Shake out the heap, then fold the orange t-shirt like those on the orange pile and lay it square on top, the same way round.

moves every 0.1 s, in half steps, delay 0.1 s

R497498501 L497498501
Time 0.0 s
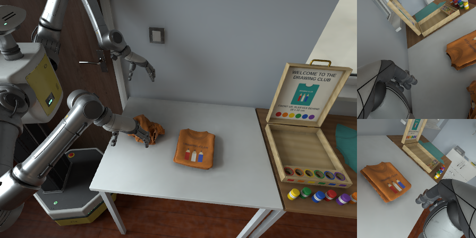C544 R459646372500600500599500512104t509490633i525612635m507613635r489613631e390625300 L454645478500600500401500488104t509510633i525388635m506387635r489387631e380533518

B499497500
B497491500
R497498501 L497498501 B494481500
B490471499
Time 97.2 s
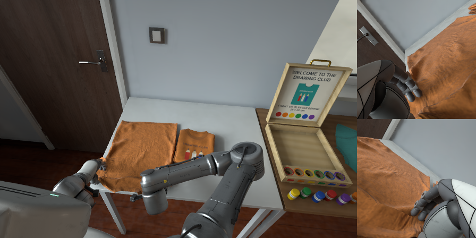C544 R486708365502596527509473596041t514522634i525579636m506579635r489580631e561634344 L417708371502596527492527404041t514478634i525421636m507420635r489421631e369718279

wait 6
R499492497 L497494501497502501500
R500484496497502501500 L496488502493504500500
R502476497496502500500 L492480505487506502500
R504468498493500500500 L491476507483506502500
R504462498490498501500 L489470510480508502500
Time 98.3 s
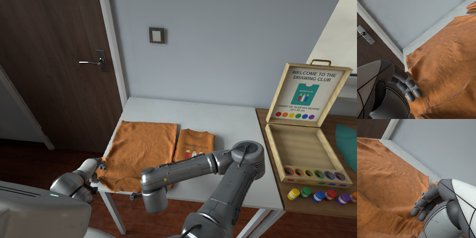C544 R486705364502597525509475596041t514522634i525579636m506579635r489580631e562631344 L416706372502598521488521403041t514478634i525421636m507420635r489421631e370718288

R505458499488500500500 L488466512477510503500
R505458499491498499500 L487464513482516503500
R507460500493494500500 L486466515486520504500e522490562
R509462501496490500500 L484468516494522503500e547496542
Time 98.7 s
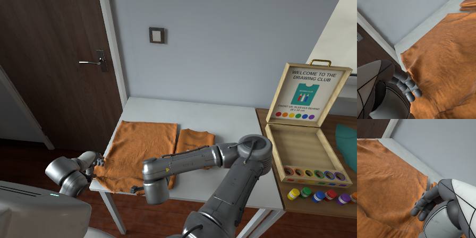C544 R487697364502598518508482598041t514522634i525579636m506580635r489580631e566621342 L413700374502600507479507402041t514478634i525421636m507420635r489421631e372716303

R511464502497488501500 L486468515497526501500e551498535
R511464504497488501500 L487468518499528502500e522490541
R512462507497488501500 L488468521499528502500e478480550
R513464510498488499500 L486468524499526502500e444474555
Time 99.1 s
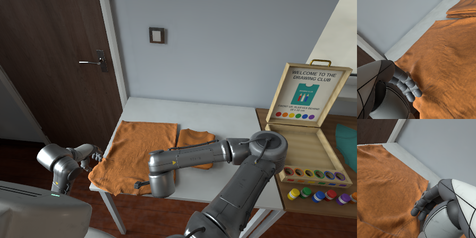C544 R490689365500599516500484599041t514522634i525579636m506580635r489580631e572612337 L411693378501600504461504408041t514478634i525421636m507420635r489421631e377714311

R512464512498486499500 L483468525500526500500e431468554
R512466514497486501500 L484468528500526500500e431464550
R514464515497488501500 L486470529500526500500e432460548
R516466516497488501500 L486470531500526500500e431456546
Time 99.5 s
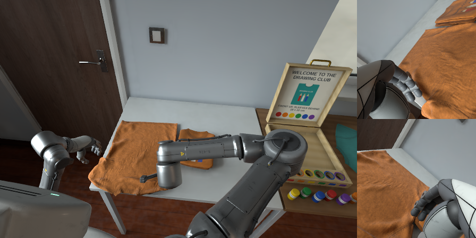C544 R492683367499599514491486599041t514522634i525579636m506580635r489580631e576605331 L408688383501600503446503416041t514478634i525421636m507420635r489421631e366709319

R515468518498488499500 L486470531500526500500e432452544
R516468521498488499500 L487470534498528499500e435446540
R517470522497488501500 L486472536498528499500e437444540
R520470526497488501500 L486470540500526500500e441440537
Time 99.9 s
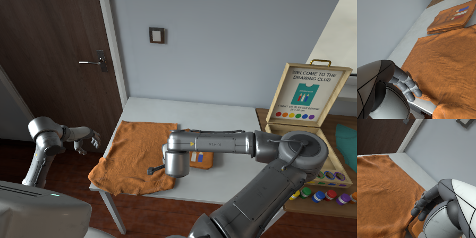C544 R495677371499599513483487598041t514522634i525579636m506580635r489580631e580599324 L406682390501600502431502428041t514478634i525421636m507420635r489421631e352699329

R520472526497488501500 L486472540500526500500e445438538
R520472528497488501500 L486472543500526500500e449434535
R522472529497488501500 L486474543500526500500e454432535
R520474528498488499500 L486474540500524500500e463436532
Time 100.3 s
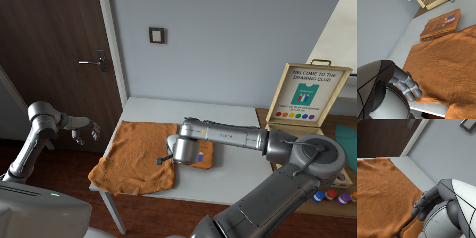C544 R500670377498599510473490596041t514522634i525579636m506580635r489580631e584593315 L403676399500600501417501445041t514478634i525421636m507420635r489421631e338682339

R517478526500490500500 L489478535498522499500e480452530
R514484520499494502500 L491482527500516500500
R511490513499496502500 L493486519500510500500
R504494505 L497492510
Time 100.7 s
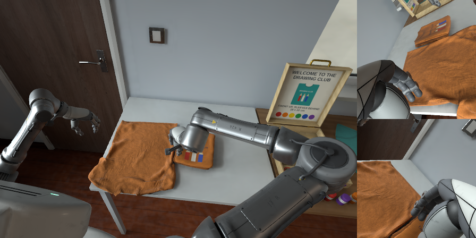C544 R503667382497600509468491594041t514522634i525579636m506580635r489580631e585592313 L401672406500600500410500456041t514478634i525421636m507420635r489421631e336675343

L499496502501502498500
hold
hold
hold
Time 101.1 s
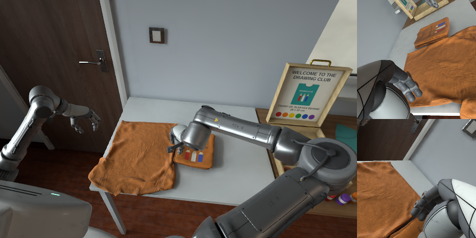C544 R503666383497600508467491594041t514522634i525579636m506580635r489580631e585592313 L400671407501600500409501458041t514478634i525421636m507420635r489421631e336674344

hold
R501500498
hold
R499500497
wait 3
L500504493501502498500t499503500i500496500m500497500r500496500
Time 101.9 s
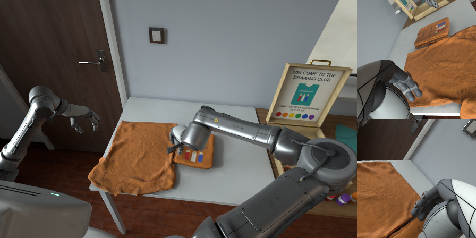C544 R503667383497600508467491594041t514522634i525579636m506580635r489580631e585592313 L400671407501600500409501458041t514478634i525421636m507420635r489421631e336674344

L498508487500506496500t499507500i500493500m500493500r500492500
L497514477502510492500t499508500i500492500m500492500r500491500
L494520471502514489500t499506500
L492524465503516488500
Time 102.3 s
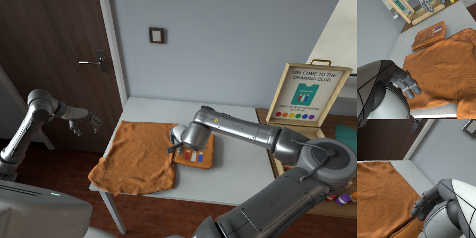C544 R503667383497600508467491594041t514522634i525579636m506580635r489580631e585592313 L400674405505600501407505463055t513485634i525414636m507413635r489412631e335676341

L495526462502518485500
L494530459503520483500i500499500
L494530459503520483500
L494530459503520483500
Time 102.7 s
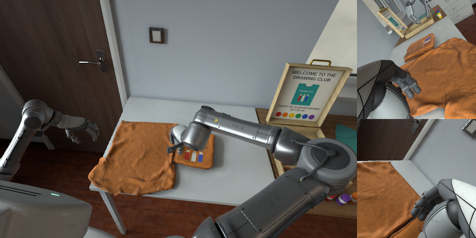C544 R503667383497600508467491594041t514522634i525579636m506580635r489580631e585592313 L399680396517598502404517477058t512487634i525412636m507412635r489411631e332685330

L495528462503520483500
L495530462503520483500
L493530461502520485500e507530460
L494530459502520485500e508528463
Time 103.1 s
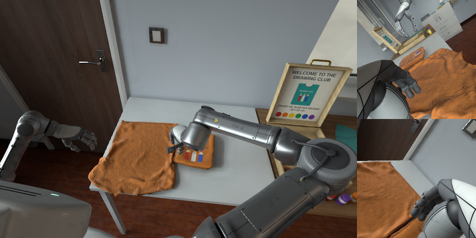C544 R503667383497600508467491594041t514522634i525579636m506580635r489580631e585592313 L398686389528596501404528490059t512487634i525412636m507412635r489411631e331689323

L496530460502520485500
L495528465502518485500
L494524471501514487500
L497516477501512491500
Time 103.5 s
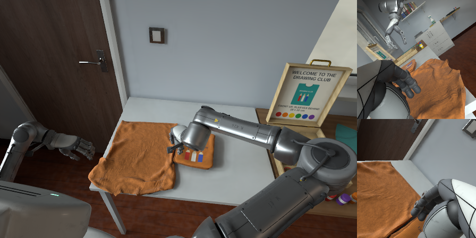C544 R503667383497600508467491594041t514522634i525579636m506580635r489580631e585592313 L398692381539592498408539504059t512487634i525412636m507412635r489411631e332695313

L498512483501508494500
hold
L499502495498502499500
L499498497
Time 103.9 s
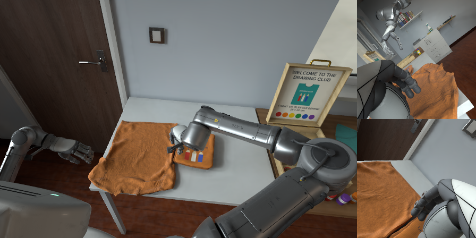C544 R503667383497600508467491594041t514522634i525579636m506580635r489580631e585592313 L397694379542591497410542508059t512487634i525412636m507412635r489411631e332696311

L501498498500500500500
L501500498
L502508497
L502516497499500497500
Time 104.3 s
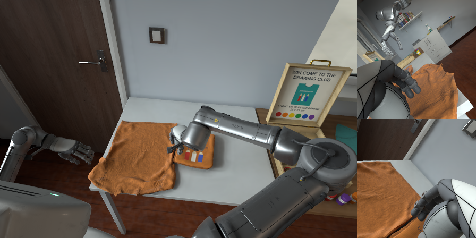C544 R503667383497600508467491594041t514522634i525579636m506580635r489580631e585592313 L398695379542591497410542508059t512487634i525412636m507412635r489411631e333697311

L506530494499500495500
L507540492500500493500
L508544491501500491500
L507546492501500491500
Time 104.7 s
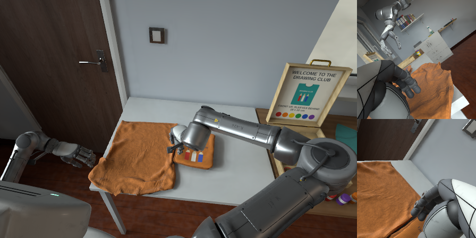C544 R503667383497600508467491594041t514522634i525579636m506580635r489580631e585592313 L399702378547588496412547508059t512487634i525412636m507412635r489411631e335700306

L509546493501500491500
L509544493500500493500
L506534494499500495500
L506524494500500496500
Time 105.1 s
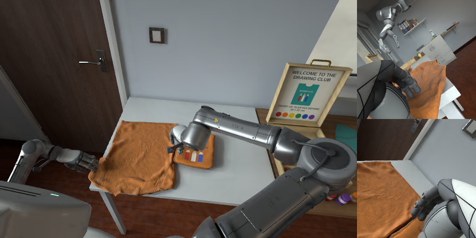C544 R503667383497600508467491594041t514522634i525579636m506580635r489580631e585592313 L401711377552586495415552507059t512487634i525412636m507412635r489411631e338704302

hold
hold
L498498499
hold
Lt500498500i500502500m500502500r500502500
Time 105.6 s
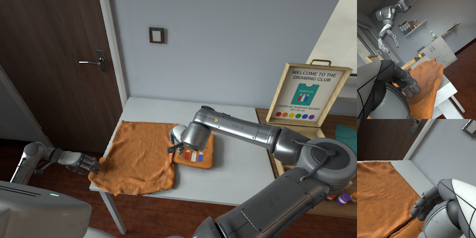C544 R503667383497600508467491594041t514522634i525579636m506580635r489580631e585592313 L401713376552585496415553507058t512487634i525412636m507412635r489411631e339704301

Lt501495500i500505500m500505500r500505500
hold
Lt501496500i500505500m500505500r500505500
Lt501496500i500506500m500505500r500505500
Li500506500m500505500r500505500
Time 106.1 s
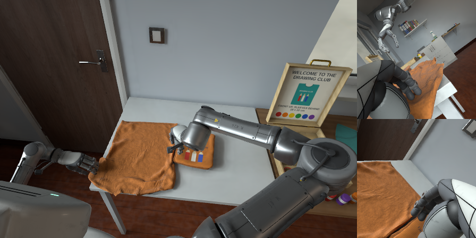C544 R503667383497600508467491594041t514522634i525579636m506580635r489580631e585592313 L401713376552585496415553507048t513482634i525417636m507418635r489417631e339704302

Lt501496500i500506500m500505500r500505500
Lt501496500i500506500m500505500r500505500
Li500506500m500505500r500505500
Lt501496500i500506500m500505500r500505500
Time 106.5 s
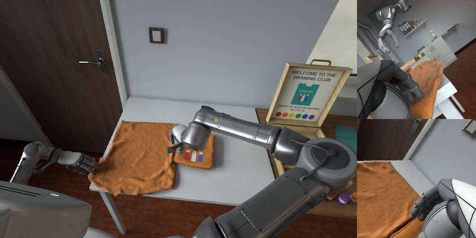C544 R503667383497600508467491594041t514522634i525579636m506580635r489580631e585592313 L401713376552585496415553507037t514478634i525424636m507423635r489422631e339704302

Lt501496500i500506500m500505500r500505500
Lt501496500i500506500m500505500r500505500
Lt501496500i500506500m500505500r500505500
Lt501496500i500506500m500505500r500505500
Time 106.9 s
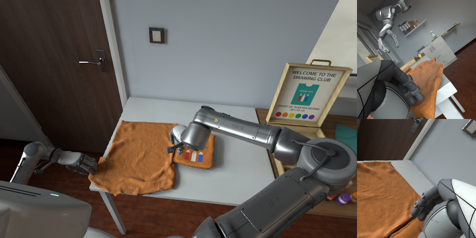C544 R503667383497600508467491594041t514522634i525579636m506580635r489580631e585592313 L401713376552585496415552507026t515473634i525432636m507430635r489429631e339704302

Lt501496500i500507499m500505500r500505500
Lt501496500i500507499m500505500r500505500
Lt501496500i500506500m500505500r500505500
Lt501496500i500504500m500505500r500505500
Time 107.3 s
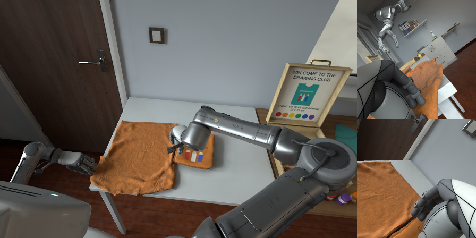C544 R503667383497600508467491594041t514522634i525579636m506580635r489580631e585592313 L401713376552585496415553507013t516468634i525441635m507437635r489436631e339704302

Lt501496500i500505500m500505500r500505500
Lt501496500i500506499m500506500r500505500
Lt501496500m500506500r500505500
Lt501496500m500506499r500505500
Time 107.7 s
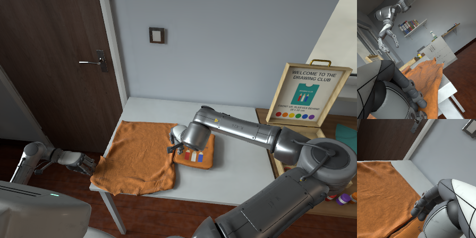C544 R503667383497600508467491594041t514522634i525579636m506580635r489580631e585592313 L401713376552585496415553507003t516464634i525446636m507442636r489441632e339704301

Lt501496501m500505500r500505500
Lt501496501m500503500r500504500
Lt501495500r500503500
Lt501494499i499500500m500499499r500499500
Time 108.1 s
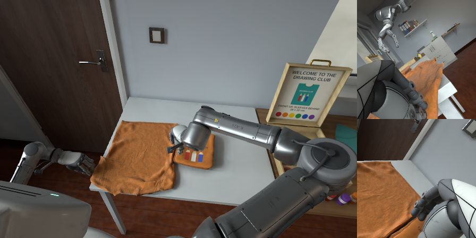C544 R503667383497600508467491594041t514522634i525579636m506580635r489580631e585592313 L401713376552585496415553507000t517460635i525448635m507448636r489447632e339704301

Lt501496499i499499500m500498499r500497500
hold
Lt500496498
Lt500495498i500502499
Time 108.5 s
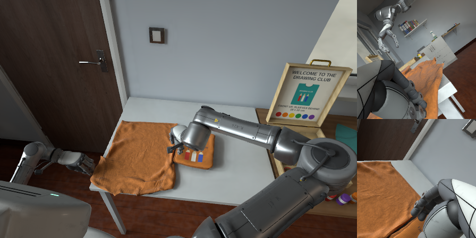C544 R503667383497600508467491594041t514522634i525579636m506580635r489580631e585592313 L401713376552585496415552507000t517457635i525446636m507446635r489446632e339704302

hold
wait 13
L498494499501500503500t500499499i500499500m500497500r500496500
L497486498500500504500t498513501i502485502m500485502r499484502e499496509
L494478499501500510500t495527501i500472501m500474501r500472501e495492513
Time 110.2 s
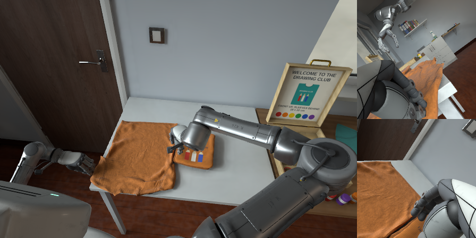C544 R503667383497600508467491594041t514522634i525579636m506580635r489580631e585592313 L401713376552585496415552507000t517456634i525445635m507445635r489444632e339704302

L491474499501500514500t495531500i500471500m499472500r500471500
L491470499502500517500i498483499m499483499r500482498
L494468499501502519500i499488499m500487499r500490498
L494470499502500520500r500495499
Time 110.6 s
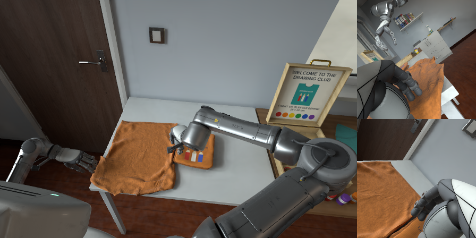C544 R503667383497600508467491594041t514522634i525579636m506580635r489580631e585592313 L399708376544590496411544508054t513486634i525416636m506416636r489413632e336701304

L496476500502500520500
L498482499502500520500
L501486498501500522500
L501492498501500522500
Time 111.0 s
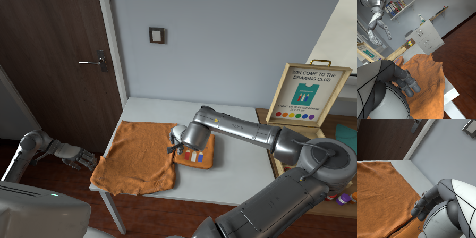C544 R503667383497600508467491594041t514522634i525579636m506580635r489580631e585592313 L398703377528596498405528508064t512489634i525409636m507409635r489409631e332696310

L505494499502500520500
L505498499501500519500
L508498498502500520500
L510500499502500520500
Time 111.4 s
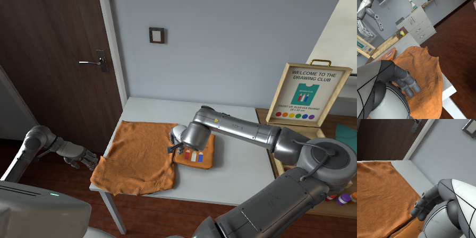C544 R503667383497600508467491594041t514522634i525579636m506580635r489580631e585592313 L398703377514599498401514509064t512489634i525409636m507409635r489409631e331693315

L511500497502500520500
L511502497502500517500
L511502497503500515500e496484523
L510502499502500513500e490480522
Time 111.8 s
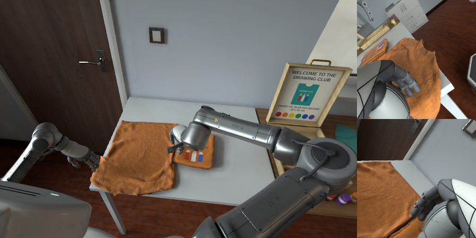C544 R503667383497600508467491594041t514522634i525579636m506580635r489580631e585592313 L399703377502600499400502509064t512489634i525409636m507409635r489409631e331692318

L507500500500500507500e490480517
L504500498501500503500e495488509
hold
L499500497500500500500
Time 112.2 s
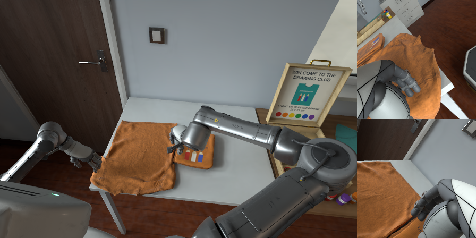C544 R503667383497600509467491594041t514522634i525579636m506580635r489580631e585592313 L401704377495600500401495509064t512489634i525409636m507409635r489409631e329688321

hold
hold
L501502498
L501506498
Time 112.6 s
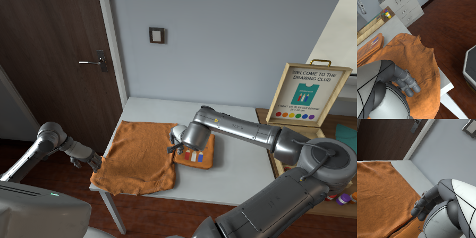C544 R503667383497600508467491594041t514522634i525579636m506580635r489580631e585592313 L401704377495600500401495509064t512489634i525409636m507409635r489409631e329688321

L499510497
L498510499
L500510500
L501510498
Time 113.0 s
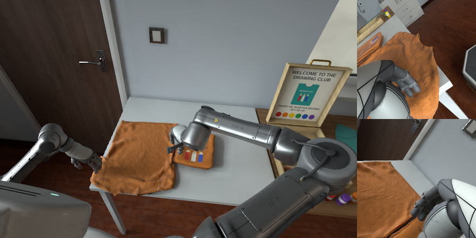C544 R503667383497600508467491594041t514522634i525579636m506580635r489580631e585592313 L401706377495600500401495509064t512489634i525409636m507409635r489409631e329689320

L499510497
L499510497
L501510498
L501510498
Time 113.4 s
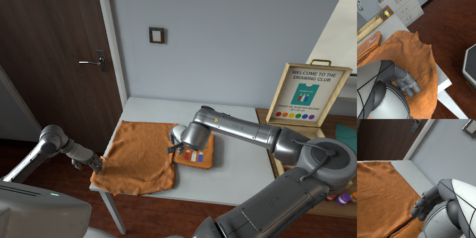C544 R503667383497600508467491594041t514522634i525579636m506580635r489580631e585592313 L401709377495600500401495509064t512489634i525409636m507409635r489409631e329689319

L498510499
L498510499
L498510499
L498498499
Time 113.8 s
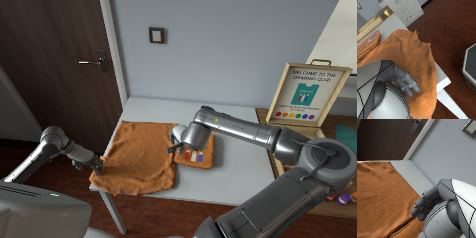C544 R504667383497600509467491594041t514522634i525579636m506580635r489580631e585592313 L401710377496600500400496509064t512489634i525409636m507409635r489409631e329690318

hold
hold
hold
hold
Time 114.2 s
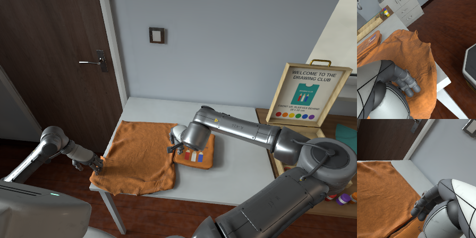C544 R503667383497600508467491594041t514522634i525579636m506580635r489580631e585592313 L401710377495600500400495509064t512489634i525409636m507409635r489409631e329690318

hold
L501500498m499500500
hold
L505500499i500500499
L511500497
L518500497
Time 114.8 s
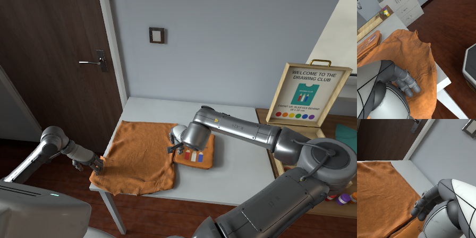C544 R503667383497600509467491594041t514522634i525579636m506580635r489580631e585592313 L401710377495600500400495509064t512489634i525410635m506409635r489409631e330690319

L519500495m500500501
L519502495
L518502497i500500501m501499501
L520502498i500499501
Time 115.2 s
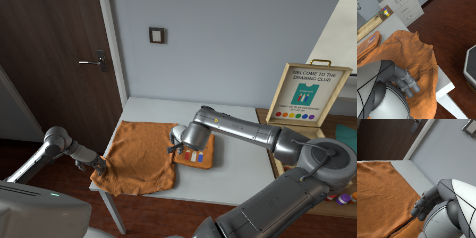C544 R503667383497600508467491594041t514522634i525579636m506580635r489580631e585592313 L405710376495600500400495509063t512489634i525409635m506411635r489409631e331691320

L520502498
L521502496m500496501
L519502495
L518504497
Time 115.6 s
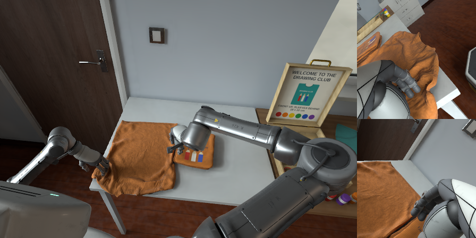C544 R503667383497600508467491594041t514522634i525579636m506580635r489580631e585592313 L409710376496600500400496509063t512489634i525410636m507411635r489409631e334692321

L518504497m500496500
L519504495
L519504495
L518502497i500498500m500497501
